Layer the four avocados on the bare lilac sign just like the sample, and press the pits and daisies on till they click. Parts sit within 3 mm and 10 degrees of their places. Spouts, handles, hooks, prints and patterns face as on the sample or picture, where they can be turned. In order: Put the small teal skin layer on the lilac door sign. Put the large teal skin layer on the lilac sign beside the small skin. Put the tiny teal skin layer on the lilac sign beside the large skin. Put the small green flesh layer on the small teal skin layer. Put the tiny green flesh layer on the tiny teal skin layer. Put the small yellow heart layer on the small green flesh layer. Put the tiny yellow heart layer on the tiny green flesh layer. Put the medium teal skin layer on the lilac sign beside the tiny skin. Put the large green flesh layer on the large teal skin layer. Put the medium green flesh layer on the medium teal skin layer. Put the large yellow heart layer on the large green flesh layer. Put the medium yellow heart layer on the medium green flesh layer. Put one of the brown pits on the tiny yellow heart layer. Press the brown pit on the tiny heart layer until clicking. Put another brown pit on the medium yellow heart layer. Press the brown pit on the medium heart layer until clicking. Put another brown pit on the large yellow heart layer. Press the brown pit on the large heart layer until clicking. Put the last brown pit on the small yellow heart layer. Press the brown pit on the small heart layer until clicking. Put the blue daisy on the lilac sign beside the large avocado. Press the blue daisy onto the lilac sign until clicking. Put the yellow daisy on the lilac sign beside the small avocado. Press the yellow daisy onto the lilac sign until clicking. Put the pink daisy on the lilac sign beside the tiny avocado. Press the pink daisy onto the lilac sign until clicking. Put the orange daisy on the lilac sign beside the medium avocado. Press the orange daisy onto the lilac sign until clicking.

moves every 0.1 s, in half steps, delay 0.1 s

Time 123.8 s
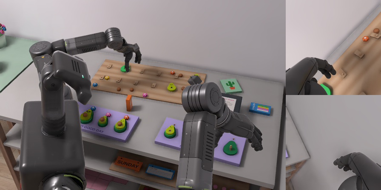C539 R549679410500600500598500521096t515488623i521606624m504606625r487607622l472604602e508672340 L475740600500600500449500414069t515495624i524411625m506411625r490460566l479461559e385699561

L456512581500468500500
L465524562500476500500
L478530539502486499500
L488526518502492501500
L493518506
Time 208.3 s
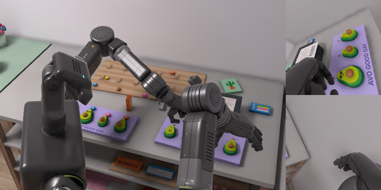C539 R549679410500600500598500521096t515488623i521606624m504606625r487607622l472604602e507672340 L523743501500600500400500492004t517467607i518439608m507457571r491459564l479461559e450682557

L424498584500520500500m500499503e366538540
L424500584501520502500t500502499e364550528
L424498584500520500500t500500499e367552515
L422498584500522500500
L424498584500522500500
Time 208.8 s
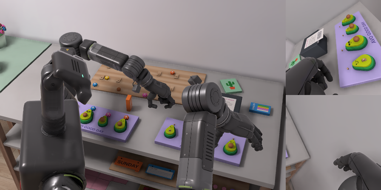C539 R549679410500600500598500521096t515488623i521606624m504606625r487607622l472604602e507672340 L504743523500600500400500509015t517474606i517432608m507456575r490459566l479461560e416692566

L426498583501520502500
L426498583501520502500e408554474
L424498584502520501500
L424498584502522499500
L424498584502522501500
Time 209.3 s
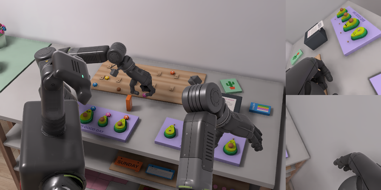C539 R549679410500600500598500521096t515488623i521606624m504606625r487607622l472604602e508672340 L486742545500600500404500527015t517474606i517432608m507456575r490459566l479461560e389706561

L424498584501522502500e453534474
L424498584501520502500e467530478
L425500581500520500500e476526482
L430510576502520501500
L438520567502518501500
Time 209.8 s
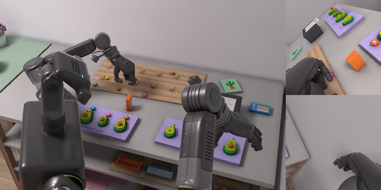C539 R549679410500600500598500521096t515488623i521606624m504606625r487607622l472604602e508672340 L467743566501600499410501543015t517474606i517432608m507456575r490459566l479461560e377714555

L455536548501512502500
L471544531500508500500
L487540514
L495528504
L499514498
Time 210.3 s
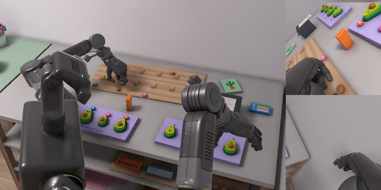C539 R549679410500600500598500521096t515488623i521606624m504606625r487607622l472604602e508672340 L459752576500600500414501551015t517474606i517432608m507456575r490459566l479461560e374716553

hold
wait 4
L501496498
hold
hold
hold
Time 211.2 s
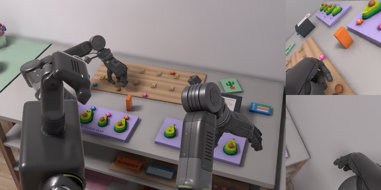C539 R549679410500600500598500521096t515488623i521606624m504606625r487607622l472604602e508672340 L459753576500600500414500551015t517474606i517432608m507456575r490459566l479461560e374716553

L503508495
L505518495e502506499
L505522495e502506499
L501520498e502506499
L499518498e499506498
L499514498
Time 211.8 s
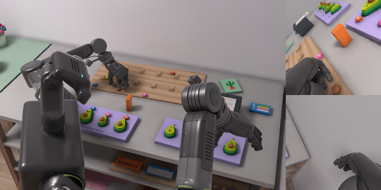C539 R549679410500600500598500521096t515488623i521606624m504606625r487607622l472604602e507672340 L460758575500600500414500551015t517474606i517432608m507456575r490459566l479461560e374717553

hold
L499502498
hold
L499498498t500495500i500505500
hold
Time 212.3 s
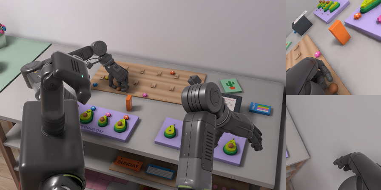C539 R549679410500600500598500521096t515488623i521606624m504606625r487607622l472604602e507672340 L460760575500600500414500551015t517474606i517432608m507456575r490459566l479461560e374717552

Li500505500
Li501505500
Lt500499500i501505500
Lt500502500i500501500
Lt500499499i500502499m500500499r500500499l500500499
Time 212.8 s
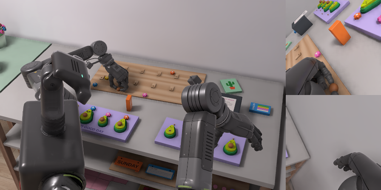C539 R549679410500600500598500521096t515488623i521606624m504606625r487607622l472604602e507672340 L460760575500600500414500551007t517469606i518438608m507456575r490459566l479461560e374717552

Lt501496498i501504497m500500497r500500497l501500497
Lt501493497i501506496
Lm500500497r499500497
Lt500493497i501508497m500500497r499500497l501500497
Lm500500497
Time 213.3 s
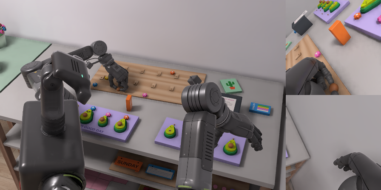C539 R549679410500600500598500521096t515488623i521606624m504606625r487607622l472604602e507672340 L460760575500600500414500551006t518469606i518439607m507456572r490460563l479461557e374717553

Lm500500497r500500497
Lm500500497r500499497l500500498
hold
L499496498m500500497r500499498l500499498
L499480498
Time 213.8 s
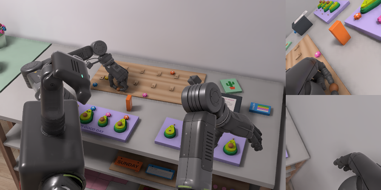C539 R549679410500600500598500521096t515488623i521606624m504606625r487607622l472604602e507672340 L460760575500600500414500551006t518468606i518439608m507456567r490459558l479461553e374717553

L503460495m500500497r500499498
L510432483m500499498l500499499
L522418467
L540428443e521488515
L557452422e526486518
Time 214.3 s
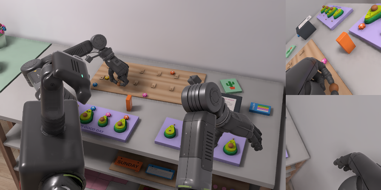C539 R549679410500600500598500521096t515488623i521606624m504606625r487607622l472604602e507672340 L462749572500600500414500551006t518468606i518439608m507455563r490458556l478459552e375715554

L566478409e528482519
L567492404e535476521
L568498402e542474524
L568498404e551472525
L568498404
